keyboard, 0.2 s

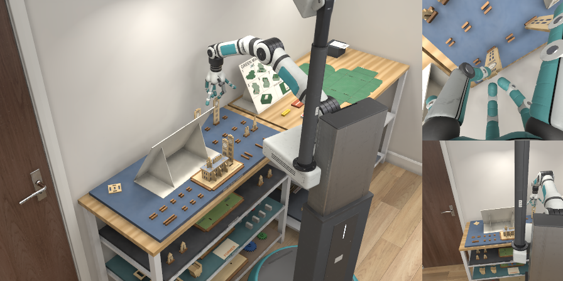R 14 1261 2184, 0 100 0, -76 0 65, 19, tips 0 -18 146, 113 -36 129, 10 14 146, -10 14 147, -111 -36 131. Base. Camera 1461, -1 58 81, 100 1 0

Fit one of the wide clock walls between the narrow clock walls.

> f11 w1 x7 thumb 0 5 1 middle -2 -3 1 ring 3 -4 1
